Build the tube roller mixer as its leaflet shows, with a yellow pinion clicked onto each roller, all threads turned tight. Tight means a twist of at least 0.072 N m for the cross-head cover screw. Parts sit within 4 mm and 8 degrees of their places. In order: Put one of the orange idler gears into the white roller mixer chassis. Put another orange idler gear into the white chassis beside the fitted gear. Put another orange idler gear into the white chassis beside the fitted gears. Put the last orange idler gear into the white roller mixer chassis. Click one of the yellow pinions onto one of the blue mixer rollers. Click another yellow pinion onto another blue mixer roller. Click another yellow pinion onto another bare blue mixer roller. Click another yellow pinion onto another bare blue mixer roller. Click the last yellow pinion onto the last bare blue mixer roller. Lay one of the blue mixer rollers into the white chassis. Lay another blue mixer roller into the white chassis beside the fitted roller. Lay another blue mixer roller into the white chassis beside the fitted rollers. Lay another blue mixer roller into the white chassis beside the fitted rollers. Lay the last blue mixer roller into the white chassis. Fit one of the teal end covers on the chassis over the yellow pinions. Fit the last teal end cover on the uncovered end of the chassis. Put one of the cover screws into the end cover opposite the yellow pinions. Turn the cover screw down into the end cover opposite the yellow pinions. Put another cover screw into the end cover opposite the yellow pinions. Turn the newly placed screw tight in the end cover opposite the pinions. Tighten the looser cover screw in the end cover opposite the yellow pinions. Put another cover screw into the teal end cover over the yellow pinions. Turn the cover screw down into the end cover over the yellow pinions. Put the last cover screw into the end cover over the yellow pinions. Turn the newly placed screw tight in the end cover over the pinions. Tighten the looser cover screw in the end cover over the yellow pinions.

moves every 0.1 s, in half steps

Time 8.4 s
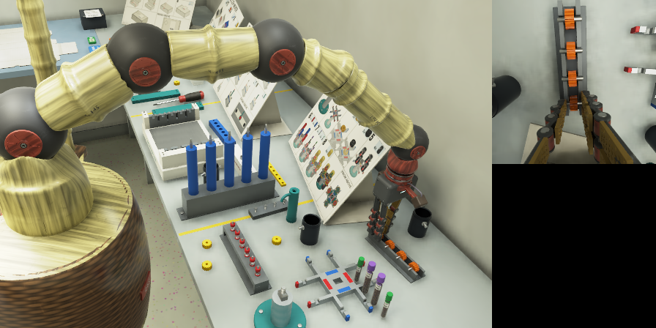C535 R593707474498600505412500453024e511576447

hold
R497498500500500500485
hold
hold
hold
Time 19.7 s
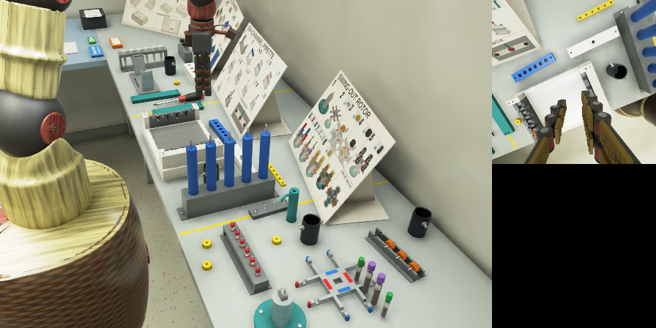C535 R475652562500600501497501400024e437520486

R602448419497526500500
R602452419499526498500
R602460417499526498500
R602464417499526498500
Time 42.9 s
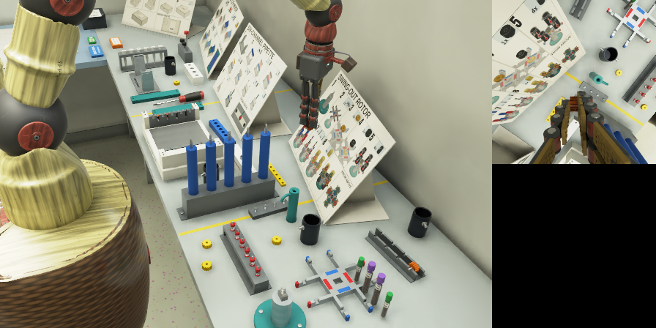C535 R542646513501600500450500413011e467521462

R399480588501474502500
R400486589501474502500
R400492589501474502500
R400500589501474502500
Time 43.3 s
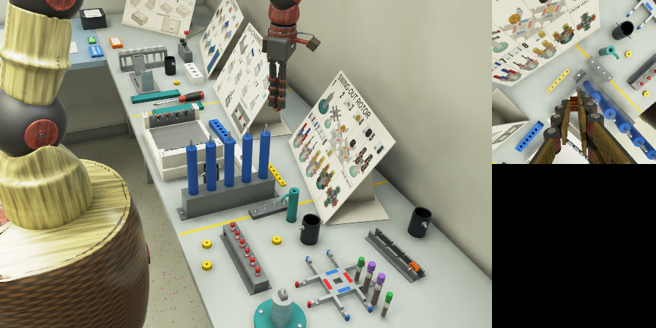C535 R522643531501600500466500406011e457518469

R400508589501474502500
R401514588501474502500
R401520588501474502500
R403524587501474502500
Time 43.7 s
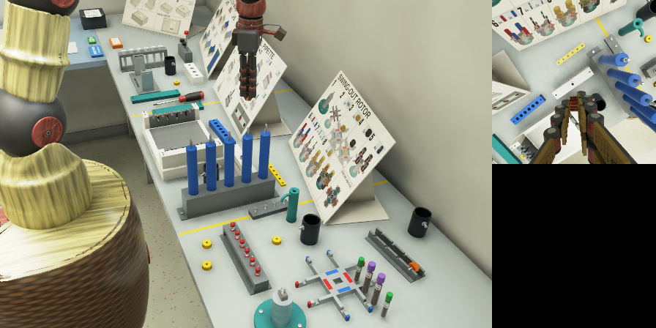C535 R503646550501600499484499401011e449520478

R402530585503474500500
R403536584503474500500
R403538584503476500500
R406540585501476502500
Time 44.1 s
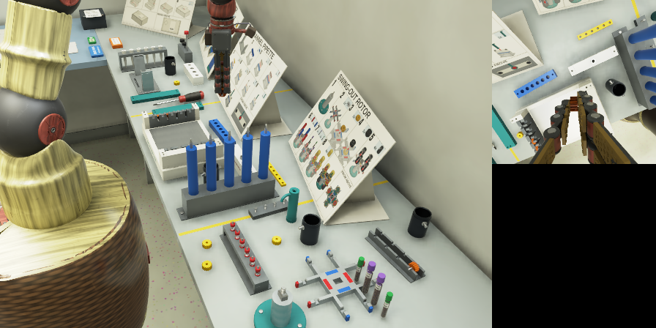C535 R483654567501600500501500400011e442525489

R406542585501476502500
R406542585501474502500
R405540583503474500500
R405540583503476500500
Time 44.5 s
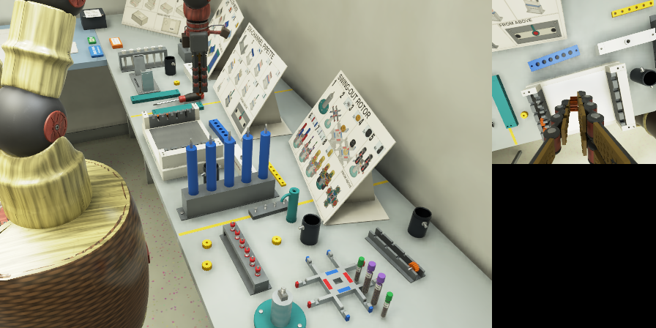C535 R465663585500600499519499402011e435535502

R406542582503476500500
R414544576503478500500
R426548567503480500500
R445550547503486500500
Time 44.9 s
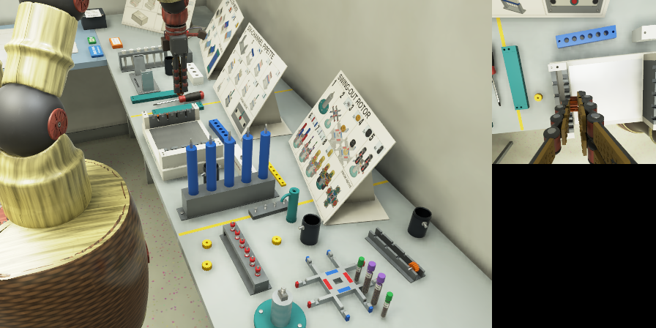C535 R447672601501600499533499406011e428546513

R465550530501490502500
R484540512
R494526502
R500510497
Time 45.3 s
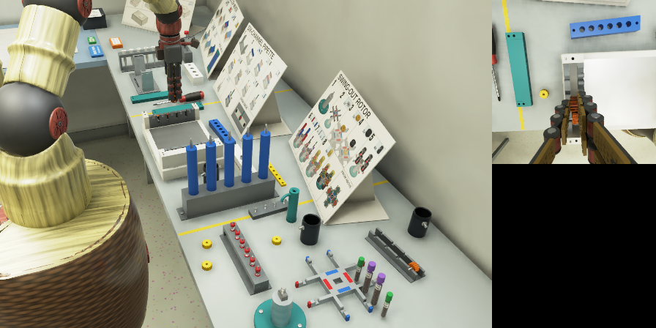C535 R443681605500600499538499407011e426554517

R500500497
hold
hold
hold
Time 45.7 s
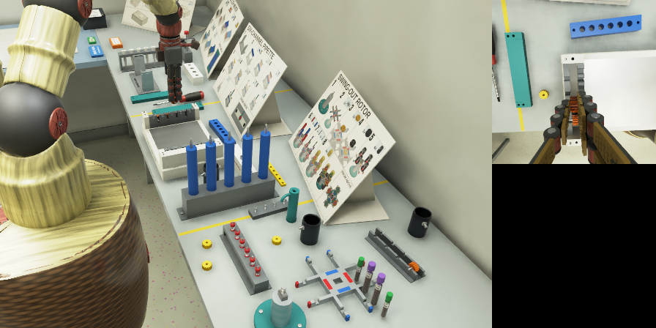C535 R443682605500600500538500407011e426554518

hold
R501496494
hold
hold
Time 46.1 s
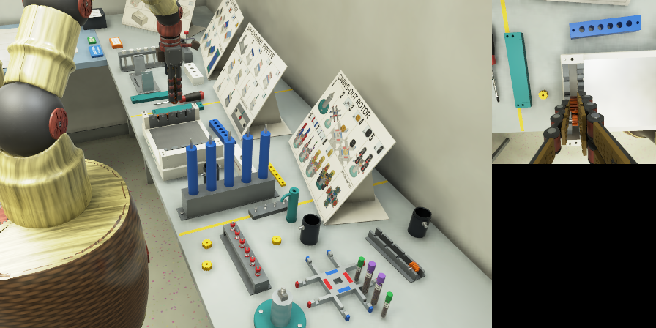C535 R443682605500600500538500407011e426554517

hold
R499510496
R499526496
R499538496
R499534498502500499500
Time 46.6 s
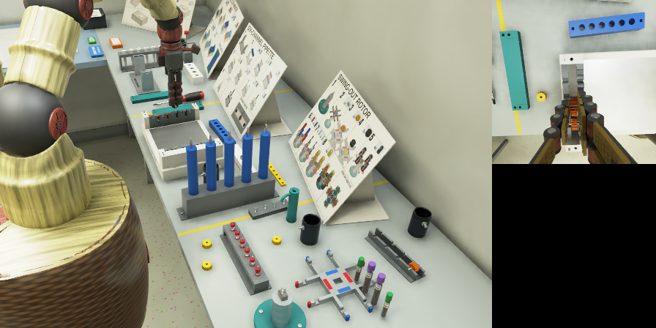C535 R443687605500600500538500407011e427557519

R499526498
R499518496502500499510
R498508494500500500508
hold
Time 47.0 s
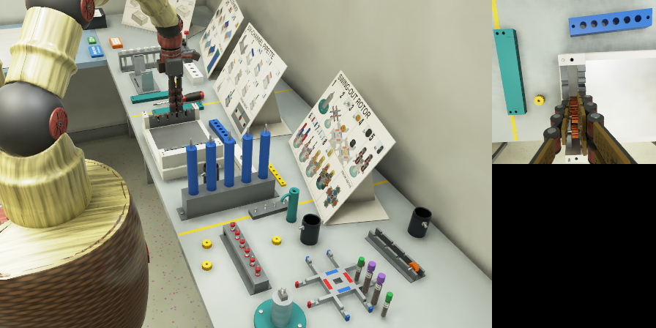C535 R443691605501600500538500407012e427560520

hold
hold
hold
hold
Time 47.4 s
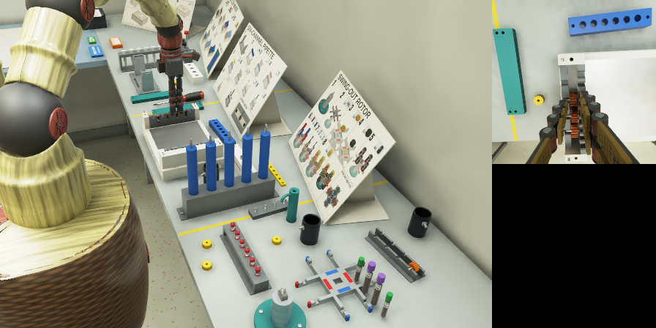C535 R443691605500600500538500407019e427560520

hold
R500480497
R502458496
R509428488503502500500
R521412474500506500505
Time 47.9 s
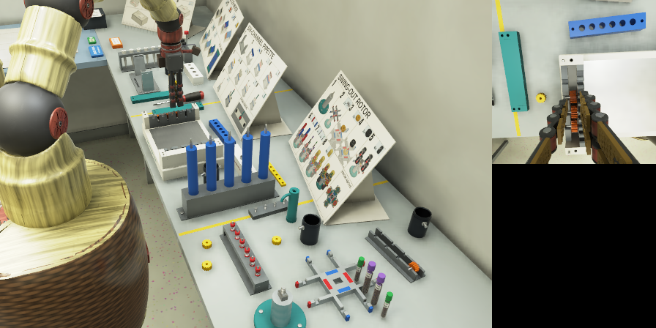C535 R444685604500600500537500407019e427555518

R548414451500514500500
R574430428500520500500
R590448411500522500500
R595450410500522500500
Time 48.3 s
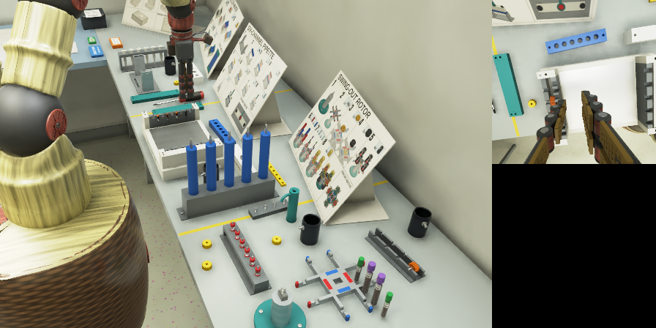C535 R457671592500600501526501404024e432541507

R593454408498524501500
R592454409497524500500
R592454409497524500500
R592454409499524498500
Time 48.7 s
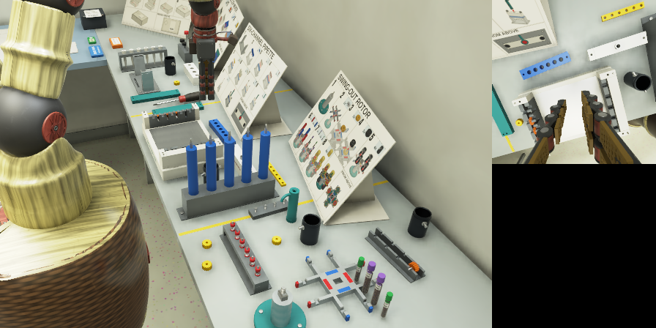C535 R475662574500600501510501401024e440530495

R592454409499524498500
R592454409499524498500
R593456408497524500500
R595458410499524498500
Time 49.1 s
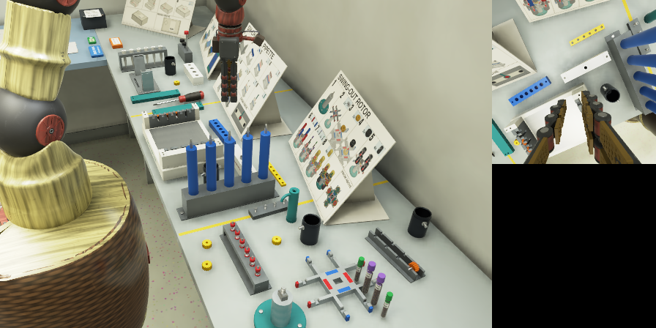C535 R494654556500600501494501400024e447523483

R595464407499524498500
R595468407499524498500
R597476406498524501500
R597482406498524501500
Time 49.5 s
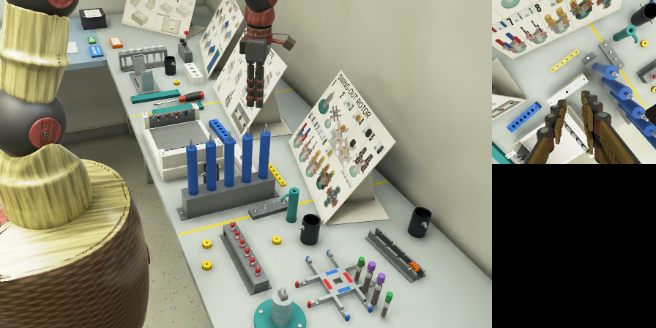C535 R513648538500600501477501403024e454519472

R598488405499526498500
R598494405499526498500
R595500404499524498500
R595508404499524498500
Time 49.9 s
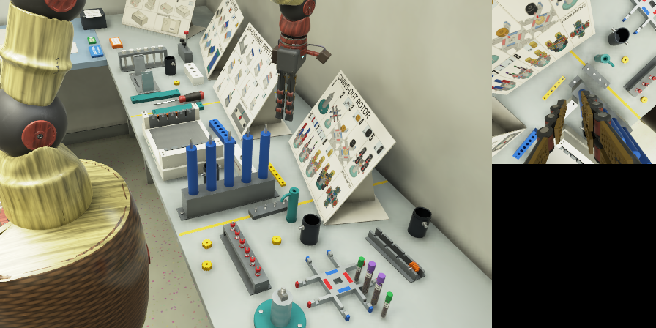C535 R532647519499600501461501408024e463520464

R597514406499524498500
R595520407499524498500
R593526408499524498500
R593530408499524498500
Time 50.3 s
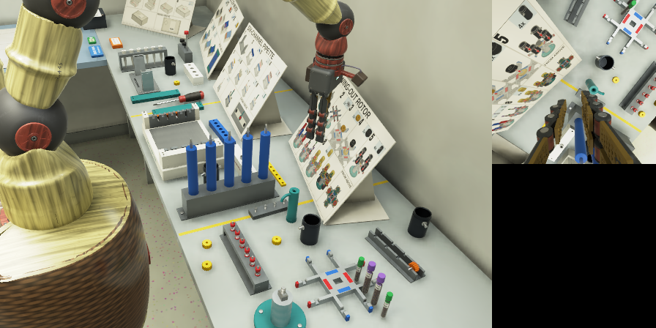C535 R551652501499600501446500416024e474525458

R593534408499524498500
R593538408499524498500
R592540409500524497500
R590540411500524497500
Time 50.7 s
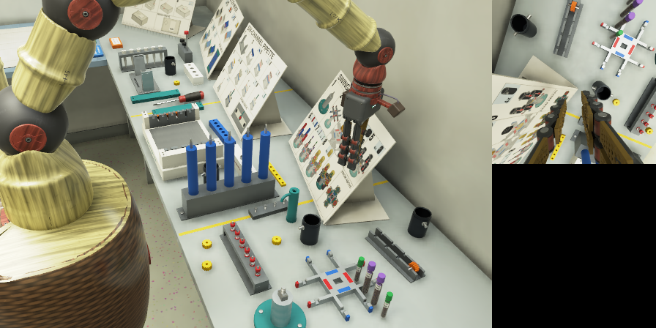C535 R570660483499600501433500426024e486534451

R590538411499524498500
R593538411498524497500
R593540411498524497500
R591542412500524497500
